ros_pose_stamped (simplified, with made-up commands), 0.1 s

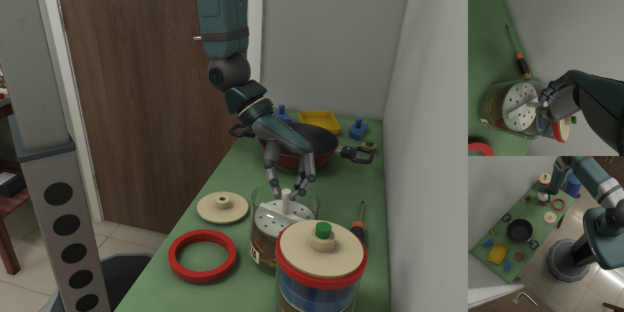R 240 -538 149, -28 -36 -89, 77 -64 1, 11, tips 15 33 124, 24 58 125, 6 59 125. Base. Camera -137 -974 531, 46 75 -48, 85 -52 0
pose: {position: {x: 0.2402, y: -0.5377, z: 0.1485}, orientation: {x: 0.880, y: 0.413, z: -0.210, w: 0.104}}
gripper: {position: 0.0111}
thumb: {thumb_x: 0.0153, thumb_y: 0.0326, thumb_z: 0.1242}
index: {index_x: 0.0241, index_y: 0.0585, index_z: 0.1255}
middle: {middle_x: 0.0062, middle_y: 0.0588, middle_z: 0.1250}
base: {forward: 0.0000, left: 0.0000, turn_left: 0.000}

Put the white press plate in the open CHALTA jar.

pose: {position: {x: 0.2408, y: -0.5369, z: 0.1374}, orientation: {x: 0.880, y: 0.413, z: -0.209, w: 0.104}}
gripper: {position: 0.0000}
thumb: {thumb_x: 0.0154, thumb_y: 0.0415, thumb_z: 0.1213}
index: {index_x: 0.0229, index_y: 0.0529, index_z: 0.1235}
middle: {middle_x: 0.0061, middle_y: 0.0555, middle_z: 0.1237}
